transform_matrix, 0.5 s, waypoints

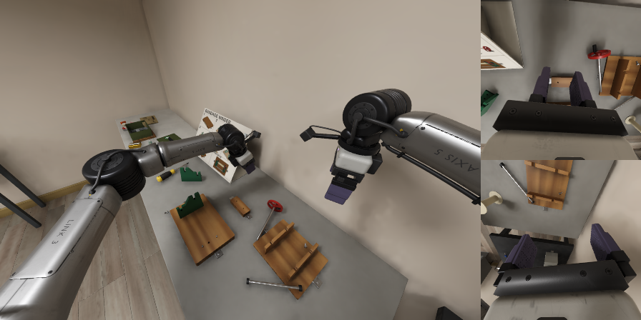R 594 -33 335, 1 1 -100, 100 -2 1, 94. L 704 259 191, 36 -22 -91, -51 -86 0, 36. Base. Head 29 37. Camera 238 40 610, 70 38 -60, 48 -88 0
right matrix: 0.024 1.000 0.012 0.594 1.000 -0.024 0.010 -0.033 0.010 0.012 -1.000 0.335; gripper: 0.094
left matrix: 0.780 -0.513 0.358 0.704 -0.465 -0.858 -0.217 0.259 0.418 0.003 -0.908 0.191; gripper: 0.036
base: 0.000 0.000 0.000
head: 0.499 0.644

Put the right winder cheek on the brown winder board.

right matrix: 0.024 1.000 0.011 0.592 1.000 -0.024 0.010 -0.031 0.011 0.010 -1.000 0.334
left matrix: 0.781 -0.513 0.356 0.702 -0.465 -0.858 -0.216 0.261 0.417 0.003 -0.909 0.190
base: 0.025 -0.011 -0.022
